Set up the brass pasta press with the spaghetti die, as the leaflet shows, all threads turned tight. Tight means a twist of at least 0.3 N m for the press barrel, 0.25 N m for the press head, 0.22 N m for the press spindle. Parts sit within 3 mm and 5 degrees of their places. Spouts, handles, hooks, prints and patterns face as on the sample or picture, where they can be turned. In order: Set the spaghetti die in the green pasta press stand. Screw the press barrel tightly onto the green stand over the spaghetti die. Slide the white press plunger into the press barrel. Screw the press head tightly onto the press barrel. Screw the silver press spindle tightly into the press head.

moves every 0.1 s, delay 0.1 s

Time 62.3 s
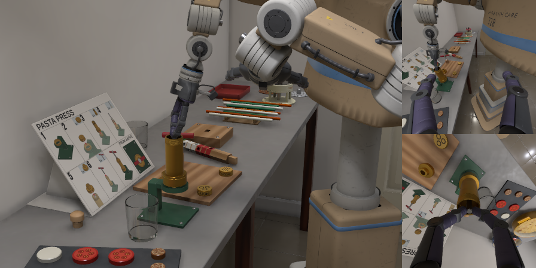C518 R482610584471596493522500403006t500489646i500512646e512513633 L531557504516538591598506481126t500575646i500426647e573540430

hold
R501498501
hold
hold
Rt500507497i500488495
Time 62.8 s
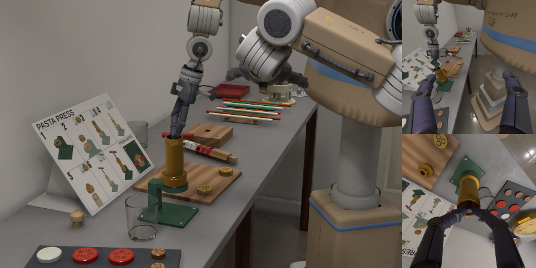C518 R482610584471596493522500403006t500489646i500512646e512513633 L531557504516538591598506481126t500575646i500426647e573540430

Rt500499500i500499500
R501493502t500498500i500502500
R501488502t500496500i500504500
R502490501
Rt500497500
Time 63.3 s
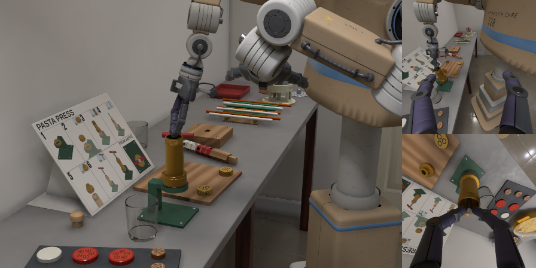C518 R482607584471596493522500403013t500485646i500515646e512511634 L531557504516538591598506481126t500575646i500426647e573540430

Ri500502500
hold
R501498502t500494500i500506500
R501493503t500482500i500518500
R500488506500499500500t500474500i500526500
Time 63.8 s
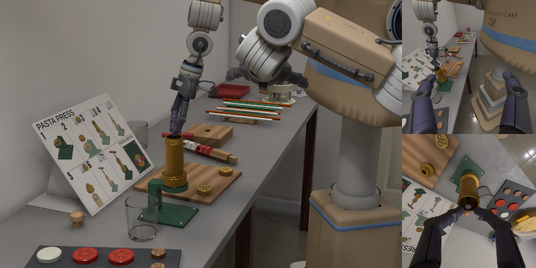C518 R482607584471596493522500403022t500480646i500519646e513510634 L531557504516538591598506481126t500575646i500426647e573540430

R498490518502493500500
R495495532505485499500
R492506542508474498500
R492518545510465497500e501518530
